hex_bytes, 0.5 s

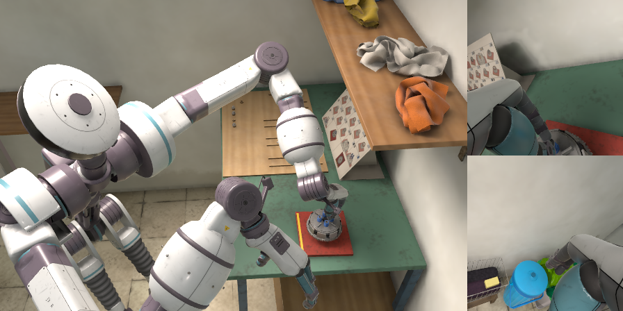R 84 893 507, 0 100 0, 75 0 -66, 119, tips 21 -14 152, 30 130 154, 6 130 155. L 306 1225 951, 0 100 0, -72 0 -70, 0, tips 22 -46 153, 25 -71 155, 9 -54 85. Base. Camera 1351, -3 69 72, 100 4 0

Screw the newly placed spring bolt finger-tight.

800800800800800800000800800800800800800800800800800800800800800800FFF8037BE7E980B8457E18007F37E9800800800
